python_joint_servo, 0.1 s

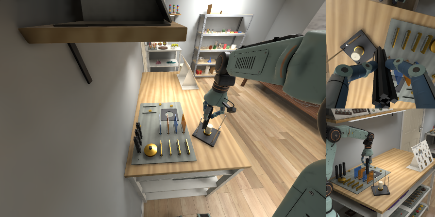R joints 8 3 97 2 71 -80, 418 -50 276, 0 2 -100, 32 95 2, 17, tips 0 -14 145, 16 9 146, -14 8 146. Torso joints 260. Base. Head -5 41. Camera 57 204 657, 75 -6 -66, -8 -100 0
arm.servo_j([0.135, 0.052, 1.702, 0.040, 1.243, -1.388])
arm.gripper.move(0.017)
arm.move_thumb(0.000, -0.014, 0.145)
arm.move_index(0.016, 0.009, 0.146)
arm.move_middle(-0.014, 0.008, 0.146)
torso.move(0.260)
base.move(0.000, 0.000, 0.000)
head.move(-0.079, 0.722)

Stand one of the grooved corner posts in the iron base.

arm.servo_j([0.255, 0.105, 1.610, 0.049, 1.284, -1.420])
arm.gripper.move(0.002)
arm.move_thumb(0.000, -0.005, 0.140)
arm.move_index(-0.002, 0.001, 0.137)
arm.move_middle(0.003, 0.002, 0.137)
